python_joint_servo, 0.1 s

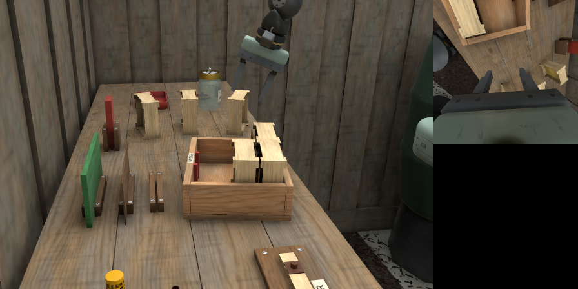R joints -6 23 -29 114 26 28 -114, 542 -162 170, 32 -9 -94, 90 -27 34, 60. Torso joints 577. Camera 779 827 437, -15 -92 -37, -99 16 1
arm.servo_j([-0.100, 0.407, -0.500, 1.989, 0.458, 0.485, -1.988])
arm.gripper.move(0.060)
torso.move(0.577)

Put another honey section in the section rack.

arm.servo_j([0.027, 0.437, -0.487, 1.957, 0.512, 0.498, -2.112])
